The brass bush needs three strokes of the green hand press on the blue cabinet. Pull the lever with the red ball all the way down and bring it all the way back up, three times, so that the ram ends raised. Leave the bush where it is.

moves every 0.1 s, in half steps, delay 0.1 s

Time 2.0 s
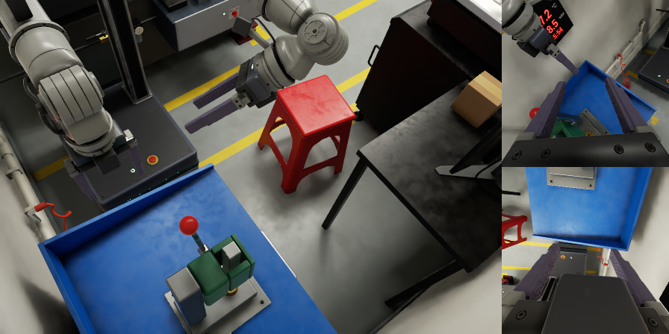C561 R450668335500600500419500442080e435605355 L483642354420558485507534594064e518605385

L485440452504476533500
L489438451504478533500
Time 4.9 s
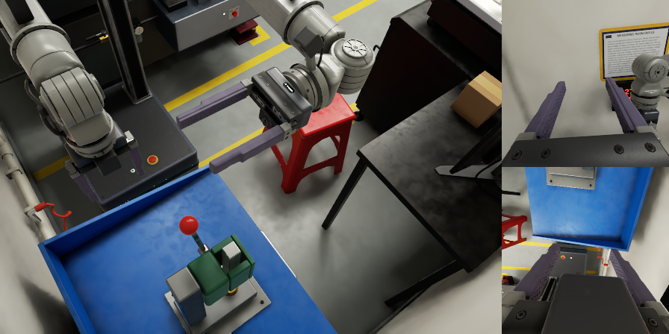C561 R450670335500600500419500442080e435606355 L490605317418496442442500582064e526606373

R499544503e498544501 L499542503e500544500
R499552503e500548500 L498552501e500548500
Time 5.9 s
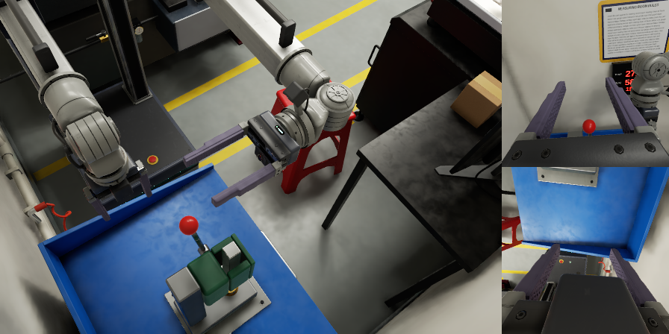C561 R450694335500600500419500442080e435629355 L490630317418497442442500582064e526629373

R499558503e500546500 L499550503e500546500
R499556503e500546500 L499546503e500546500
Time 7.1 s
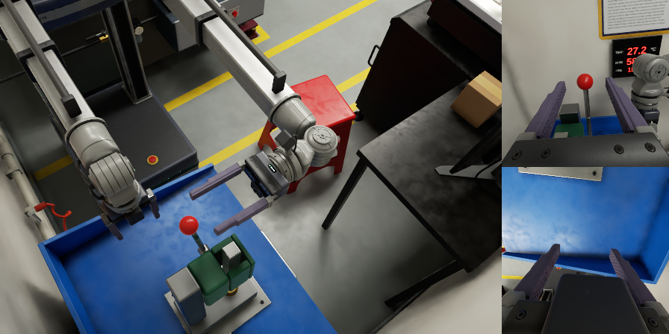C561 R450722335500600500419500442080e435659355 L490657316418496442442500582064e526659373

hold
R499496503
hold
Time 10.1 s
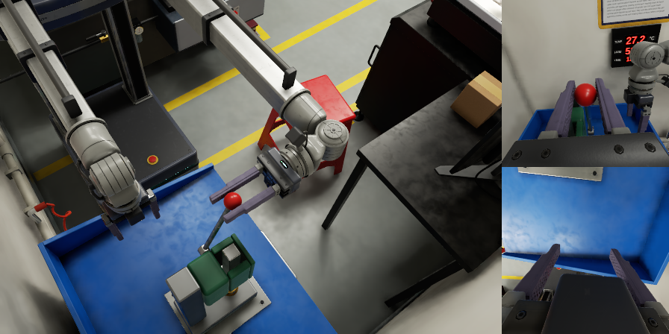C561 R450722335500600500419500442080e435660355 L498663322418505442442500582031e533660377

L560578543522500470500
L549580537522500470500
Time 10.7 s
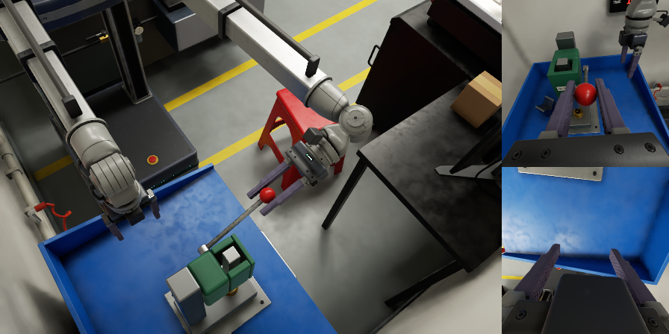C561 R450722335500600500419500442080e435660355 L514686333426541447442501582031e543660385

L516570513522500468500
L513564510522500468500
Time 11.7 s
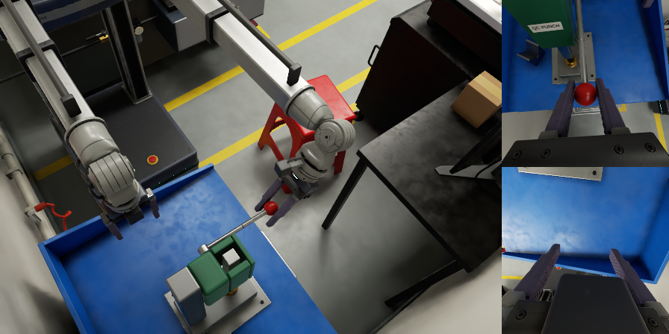C561 R449722335500600500419500442080e435659355 L519710337452580465442501582031e534659378

L494462496484500524500
L491444495479500530500
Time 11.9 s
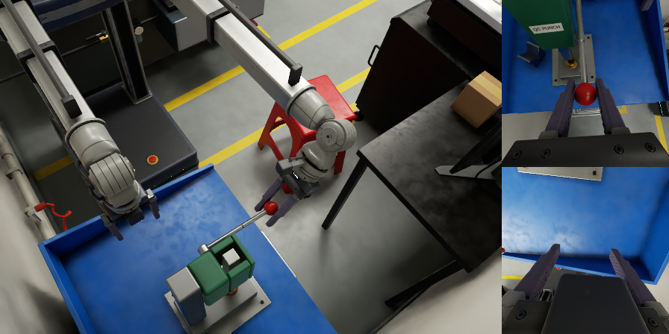C561 R450723335500600500419500442080e435660355 L519709337449578464442500582031e535660379

L488434492477500533500
L486430491477500533500
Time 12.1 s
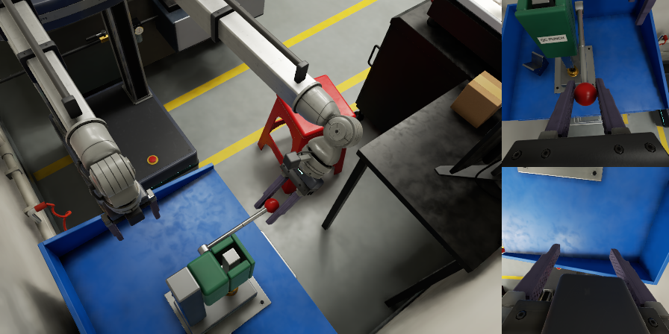C561 R450722335500600500419500442080e435660355 L518704336442570459442500582031e538660381

L482426488477500533500
L477424485477500533500
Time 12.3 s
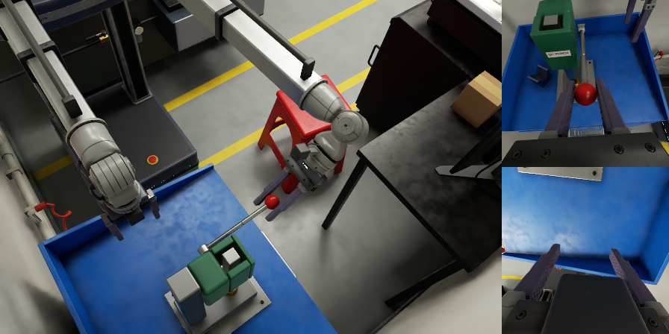C561 R450722335500600500419500442080e435660355 L517698336435560454442500582031e541660383

L473420481477500533500
L467416477477500533500
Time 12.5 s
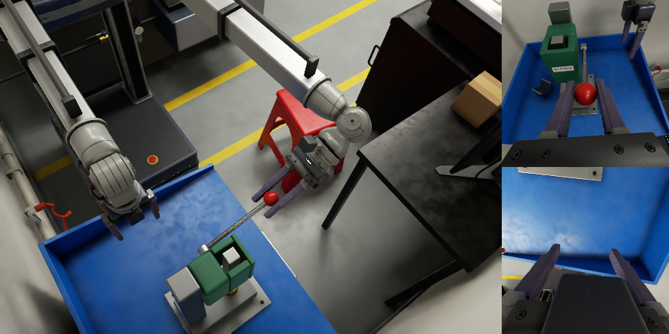C561 R450722335500600500419500442080e435660355 L515691334429549450442500582031e543660385

L458414471475500534500
L450412466477500533500
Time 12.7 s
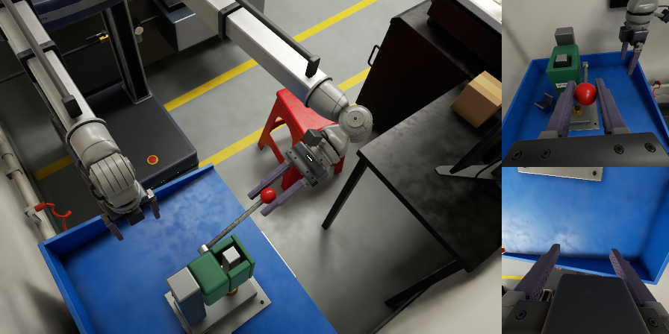C561 R450722335500600500419500442080e435660355 L513683332424537446442500582031e543660385

L438414458477500533500
L429416451478500530500
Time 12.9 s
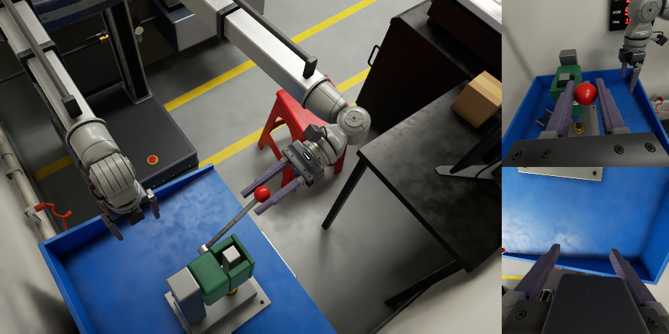C561 R450722335500600500419500442080e435660355 L508675329421524444442500582031e541660383

L420426444481500527500
L414440440485500521500
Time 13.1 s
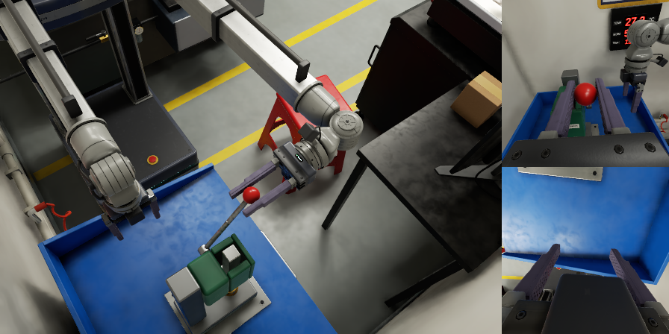C561 R450722335500600500419500442080e435660355 L502667325419512442442500581032e537660380

L410456437489500515500
L411472438493500509500
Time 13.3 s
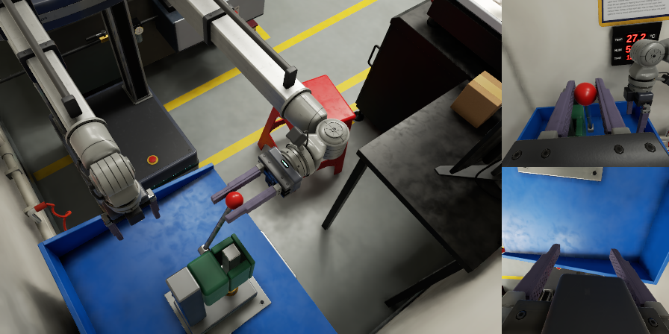C561 R450722335500600500419500442080e435660355 L494661319419502442442500581032e530660375

L424486449
L444494462
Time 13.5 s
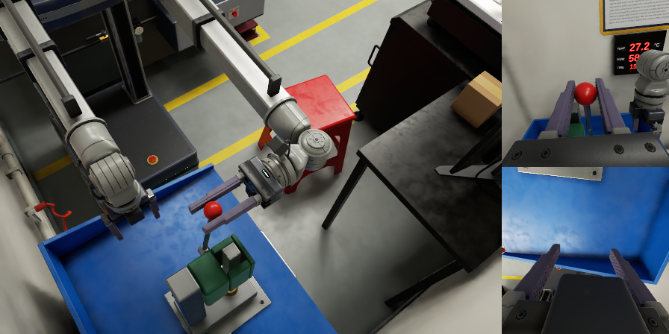C561 R449722335500600500419500442080e435660355 L485659313419498442442500581032e522660370

L468498478
L486496493
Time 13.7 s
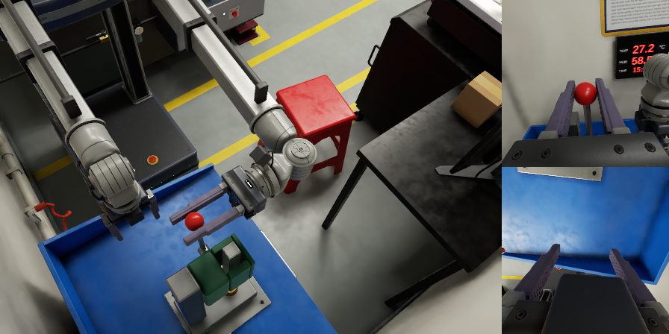C561 R449722335500600500419500442080e435660355 L479659308419498442442500581031e517660366

L511494511
L532492526
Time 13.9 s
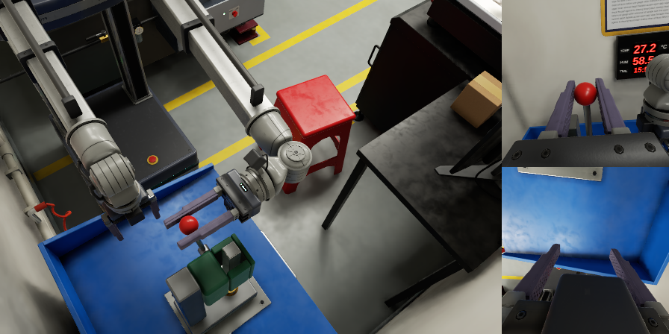C561 R450722335500600500419500442080e435660355 L478659307419498442442500581031e515660365

L562498547500500500500
L580508561503500497500
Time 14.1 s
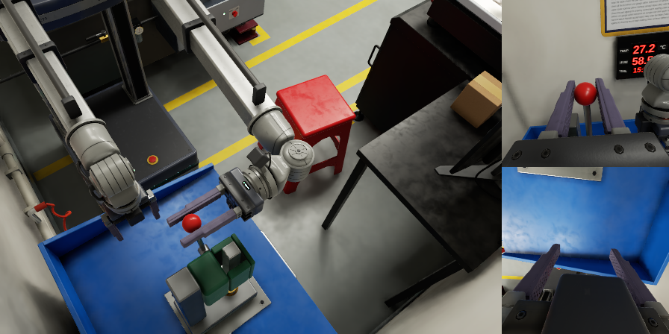C561 R449723335500600500419500442080e435660355 L480658309419497442442500581031e518660367

L586524565507500491500
L583538562511500485500
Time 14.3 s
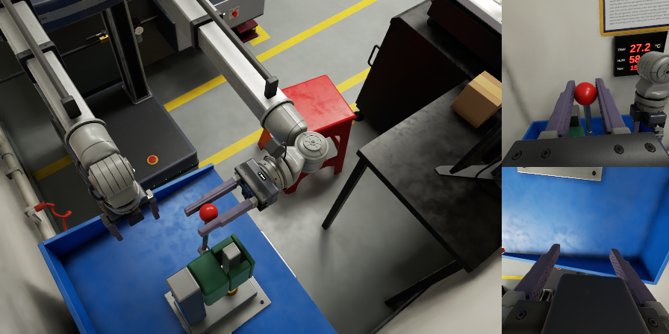C561 R449722335500600500419500442080e435660355 L488659315419499442442500581032e524660372

L577554558515500479500
L573566553518500474500
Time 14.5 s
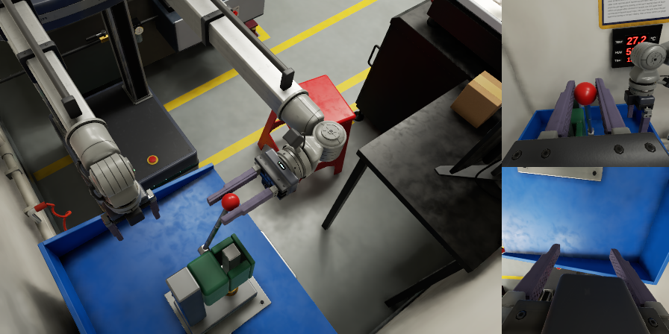C561 R450722335500600500419500442080e435660355 L497663321419505442442500581032e532660377

L562574547521500470500
L552578538522500470500
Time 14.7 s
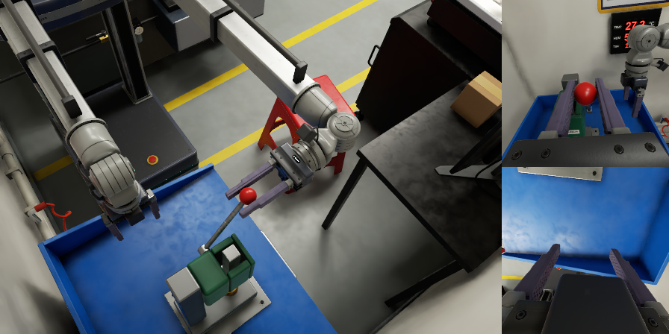C561 R450722335500600500419500442080e435660355 L504670326420515443442500581032e538660381

L542578531522500470500
L534576525522500468500
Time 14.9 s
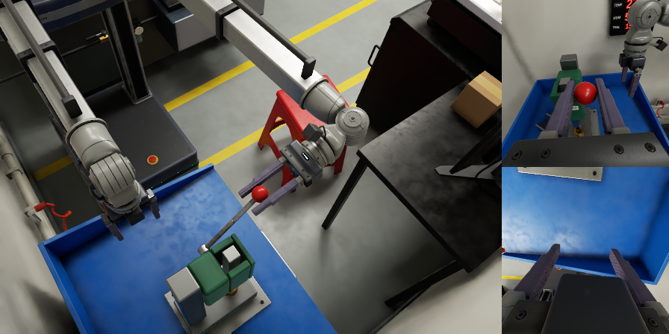C561 R450722335500600500419500442080e435660355 L510677330422528444442500581031e542660384

L527574519522500468500
L522572517522500468500
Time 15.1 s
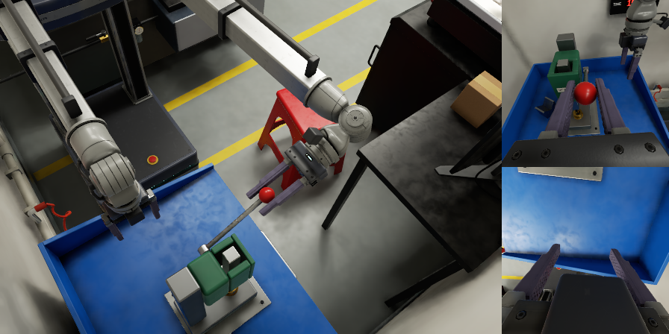C561 R450722335500600500419500442080e435660355 L513685333425540447442500581031e543660385

L516570513522500470500
L513566510524500469500
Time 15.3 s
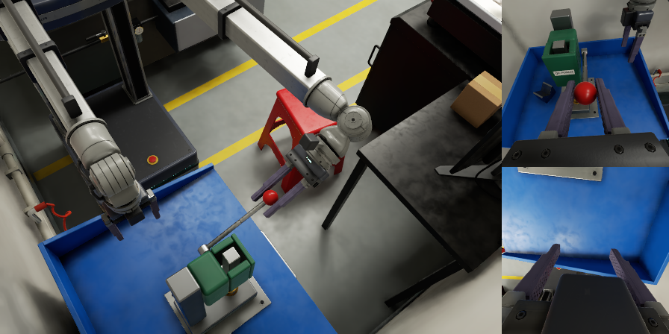C561 R450722335500600500419500442080e435660355 L516692335431552450442501581031e543660385

L509562507522500470500
L506556504521500470500
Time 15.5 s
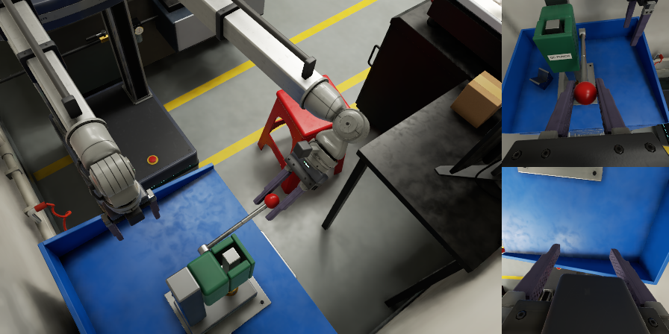C561 R450722335500600500419500442080e435660355 L518699336437563455442500581031e541660383

L503544501518500474500
L500530500514500481500
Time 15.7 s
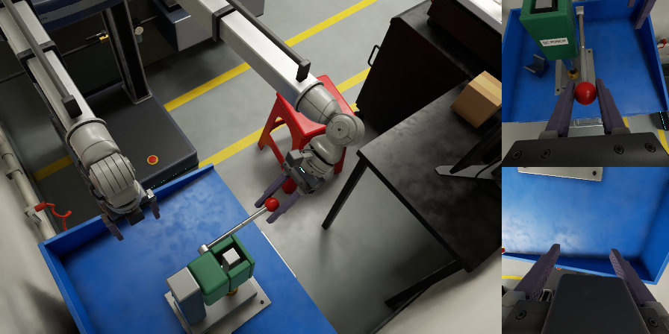C561 R450722335500600500419500442080e435660355 L519705337444573460442500581031e538660381

L497514499507500491500
L497504497
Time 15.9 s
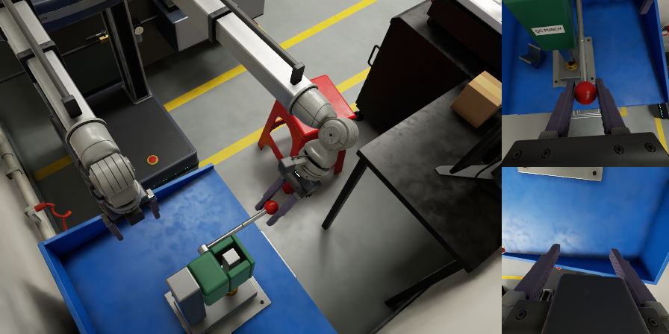C561 R450722335500600500419500442080e435660355 L519709337450578464442500582031e535660379

hold
hold
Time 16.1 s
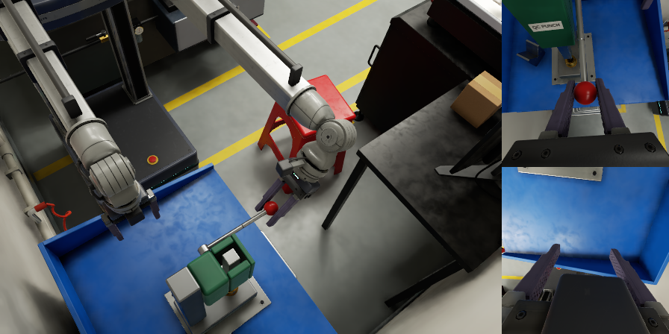C561 R450722335500600500419500442080e435660355 L519710337451580465442500582031e534660379

L497484497495500509500
L494468496488500518500
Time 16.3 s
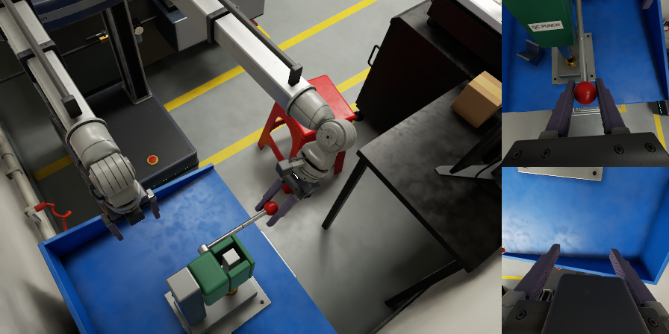C561 R450722335500600500419500442080e435660355 L519710337451580465442500582031e534660378

L491450495481500527500
L488438492476500531500
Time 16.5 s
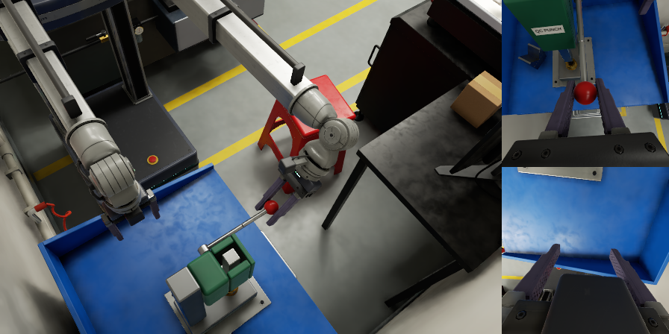C561 R450722335500600500419500442080e435660355 L519707337447576462442500582031e536660380

L485428489475500534500
L480420487474500536500
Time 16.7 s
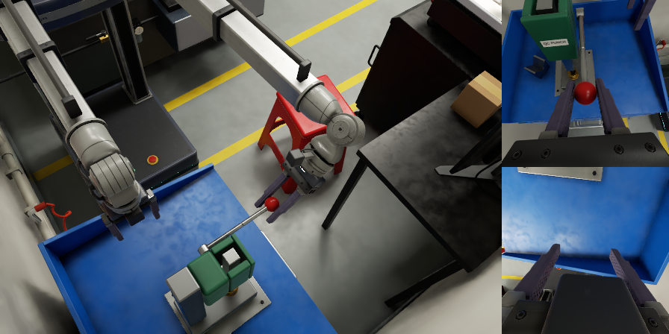C561 R450722335500600500419500442080e435660355 L518702336440567457442500582031e540660382

L474416482474500536500
L468414478475500536500
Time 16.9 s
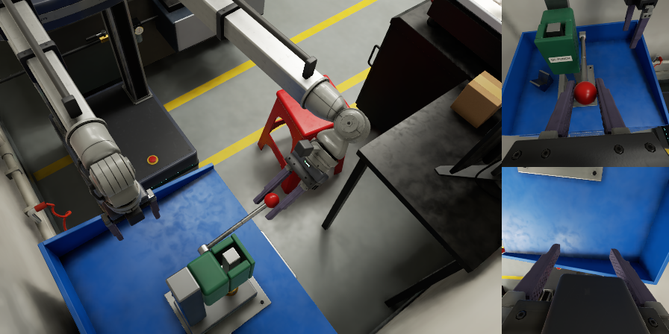C561 R450722335500600500419500442080e435660355 L517695335432556452442500581031e542660384

L461410472474500536500
L452408465474500536500
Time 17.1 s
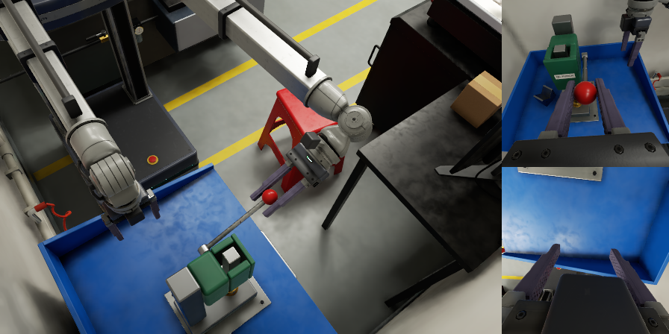C561 R450722335500600500419500442080e435660355 L514687333427543448442500581031e543660385

L440406457473500534500
L428408449475500534500
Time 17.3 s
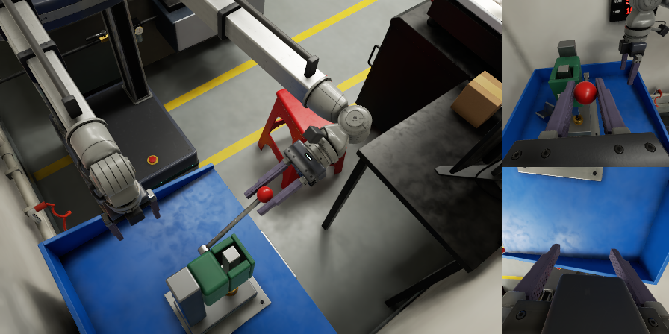C561 R450722335500600500419500442080e435660355 L510679331422530445442500581031e542660384

L416418441478500530500
L407430434482500526500
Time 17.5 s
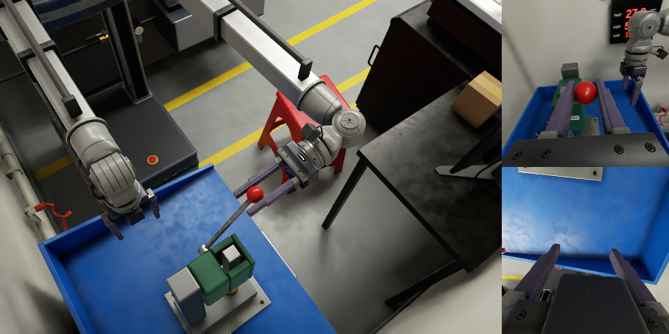C561 R450722335500600500419500442080e435660355 L504670326420516442442501581032e538660381

L401448430487500520500
L402466431492502512500
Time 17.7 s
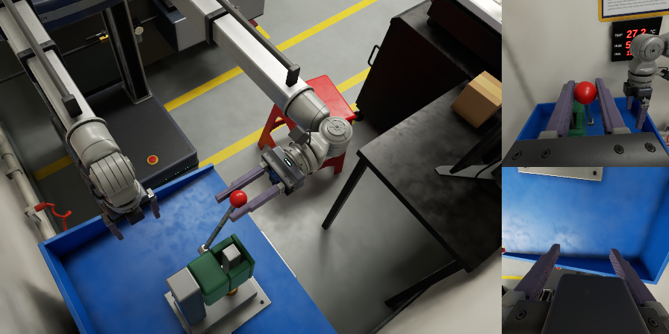C561 R450722335500600500419500442080e435660355 L496663320419505442442500581032e531660376

L417484443496502506500
L438494458
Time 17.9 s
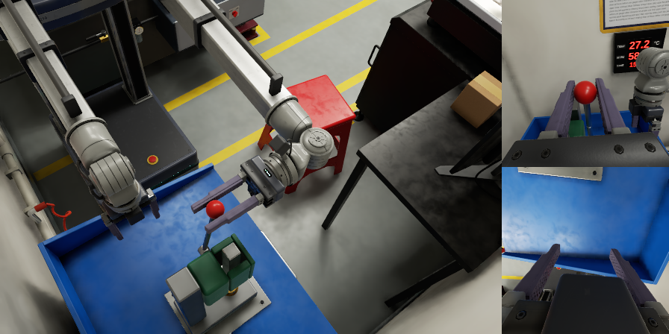C561 R449722335500600500419500442080e435660355 L486659313419499442442500581032e523660370

L464496475
L486496491
